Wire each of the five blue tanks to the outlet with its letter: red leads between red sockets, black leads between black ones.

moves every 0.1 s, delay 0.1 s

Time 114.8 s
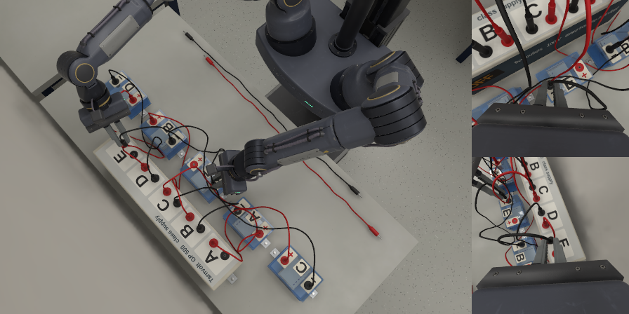C573 R423731331523587456412500453011e459680417 L482758307451587493486500599011e570655316

R489496524
R491501520
R494502513
R498502507
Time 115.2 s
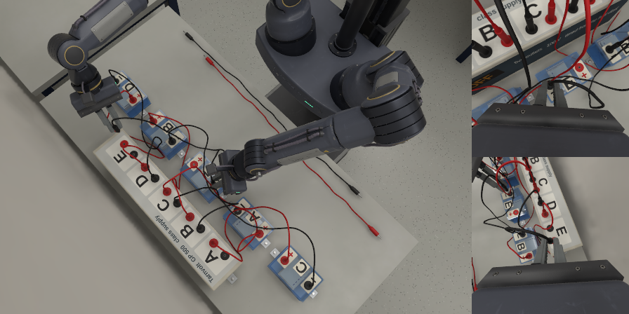C573 R418729339523587456412500453011e458679423 L482758308451587493486500599011e570655316

hold
hold
hold
R502506499
R503515498
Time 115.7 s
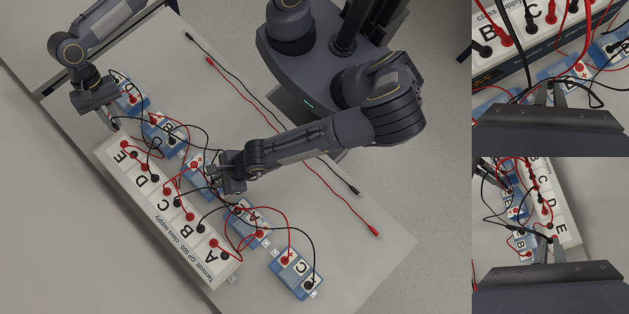C573 R418730340523587456412500453011e457679424 L482758308451587493486500599011e570655316

R504524495
R506528491
R509524487
R511516484
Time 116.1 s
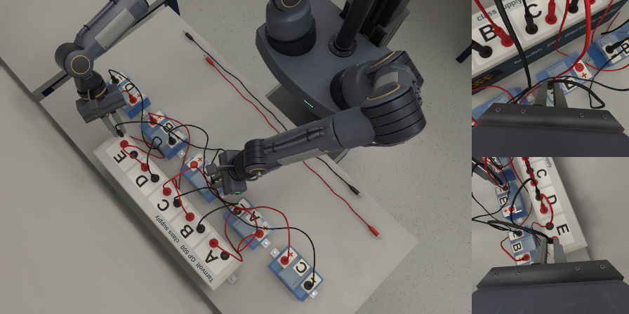C573 R419740338523587456412500453011e456682423 L482758308451587493486500599011e570655316

R511506483
R510502484
R507499488
R506499492
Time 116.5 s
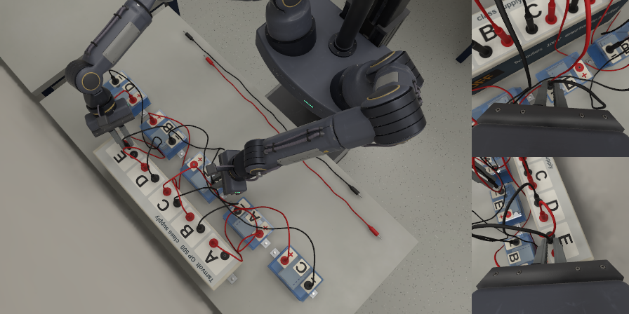C573 R423744331523587456412500453011e456684419 L482758308451587493486500599011e570655317

R504499496
hold
hold
hold
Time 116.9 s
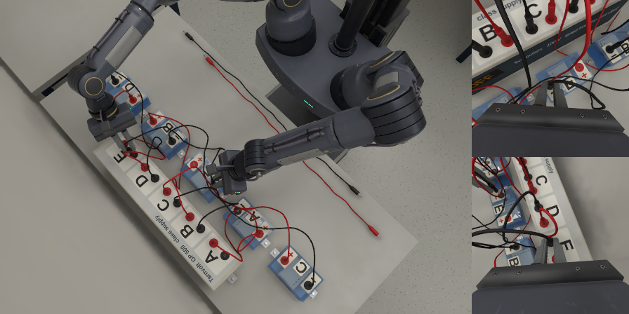C573 R424744328523587456412500453011e457684417 L482758308451587493486500599011e570655316

R501500501 L501500500
R501502501 L501503500
R501504501 L501504501500500501500
R501505501 L501504501
R501505501 L502505501
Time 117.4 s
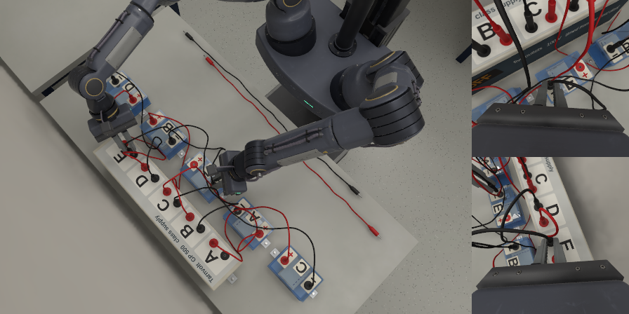C573 R424746328523587456412500453011e457685417 L482760308450587493486500599011e569655316

R501505500 L502505501
R501505500 L501505501
R501505501 L501506501
R501506501 L501507501
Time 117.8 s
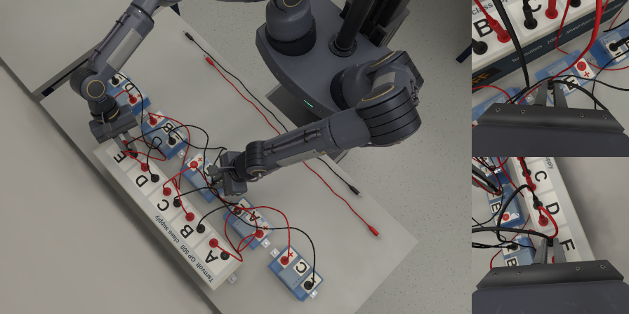C573 R424748328523587456412500453011e456686417 L482762308450586492485500599011e568656317

R501508501 L501507501
R501508500 L501507501
R501509500 L501509501
R501511500 L501510501
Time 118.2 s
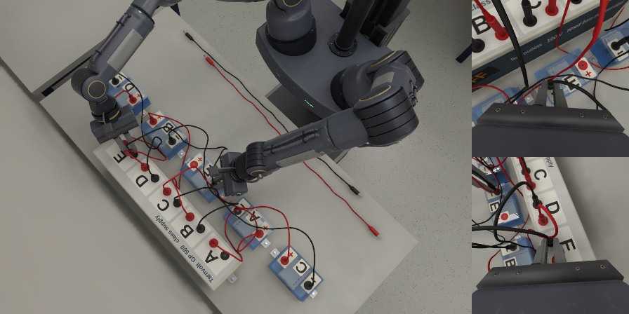C573 R424749328523586455412499453011e456687417 L482763308449586492485500599011e567656317

R500499500500500500500 L500498500
hold
L501496500
R501498501500500501500
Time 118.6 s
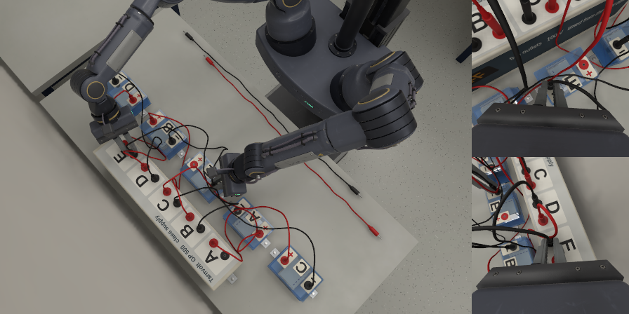C573 R424749328524586456412500453011e456687417 L482764307451587493486500599011e567657316

hold
hold
R501508501501500501500 L502504501500500499500
R501515502502500501500 L502510501500500498500
R501517502 L502511501
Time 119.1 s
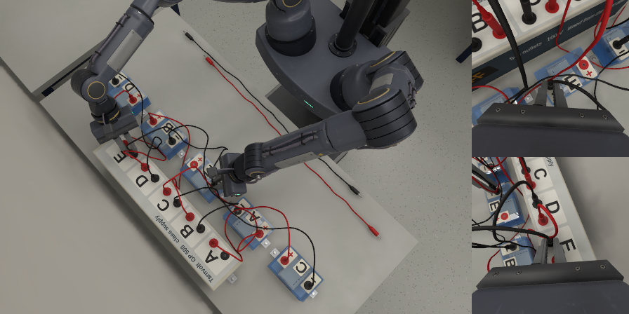C573 R424749328523587456412500453011e456687417 L482764307451587493486500599011e566657316

hold
hold
R501507501502500500500 L502507501501500499500
R501502500501500499510 L501504501500500500510
